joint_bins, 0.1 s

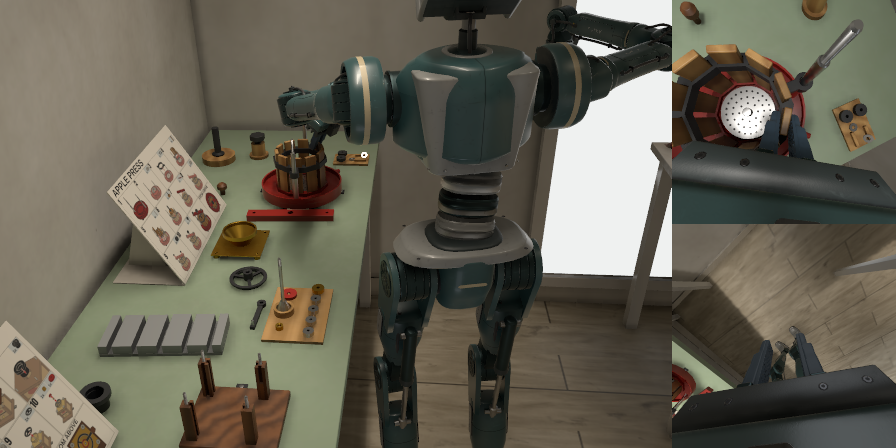R joints 107 73 -102 105 -84 93 68, 422 -378 330, 0 -1 -100, -59 -81 1, 34. L joints 68 24 -81 55 -135 72 80, 657 267 141, 36 32 -88, 66 -75 0, 13. Torso joints 497. Base. Camera -1258 412 973, 86 -9 -51, -12 -99 -4

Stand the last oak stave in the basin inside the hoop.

128 128 128 128 128 128 128 79 128 128 128 127 128 128 129 116 128 128 128 128
